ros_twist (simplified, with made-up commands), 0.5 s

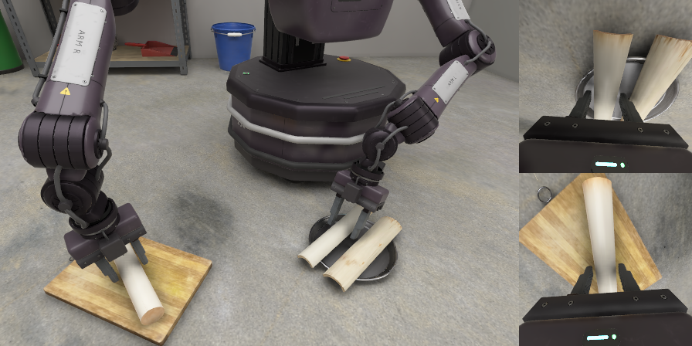R 278 -617 49, -2 14 -99, -15 98 14, 47. L 372 -157 25, 9 -33 -94, 96 26 0, 52. Camera 710 -579 524, -71 40 -58, 48 88 2

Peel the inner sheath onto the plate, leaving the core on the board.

right_twist: {linear: {x: 0.002, y: -0.007, z: 0.056}, angular: {x: 0.00, y: 0.00, z: 0.00}}
right_gripper: {position: 0.047}
left_twist: {linear: {x: -0.001, y: 0.001, z: 0.052}, angular: {x: 0.00, y: 0.00, z: 0.00}}
left_gripper: {position: 0.052}
